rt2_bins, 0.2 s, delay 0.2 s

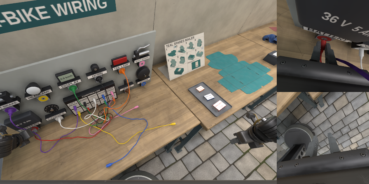R 321 -489 953, 10 1 -100, 10 -99 0, 28. L 403 631 857, 62 16 -77, 47 -86 20, 14. Base. Head 0 52. Camera 125 -1 1595, 62 0 -78, 0 -100 0

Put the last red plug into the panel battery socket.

0 128 128 128 128 128 128 189 132 130 128 128 128 128 255 128 128 128 128 128
